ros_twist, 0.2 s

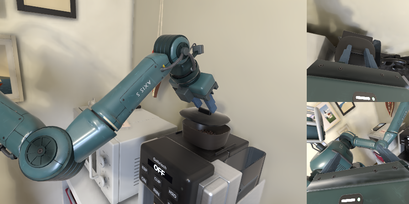R 345 -46 544, -51 85 -15, 84 45 -29, 110. L 596 468 404, 45 56 -70, 78 -62 0, 39. Camera 562 -62 551, -21 94 -28, 97 23 7

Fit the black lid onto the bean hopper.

right_twist: {linear: {x: 0.000, y: 0.000, z: 0.000}, angular: {x: 0.00, y: 0.00, z: 0.00}}
right_gripper: {position: 0.110}
left_twist: {linear: {x: 0.017, y: -0.003, z: -0.067}, angular: {x: 0.00, y: 0.00, z: 0.00}}
left_gripper: {position: 0.030}
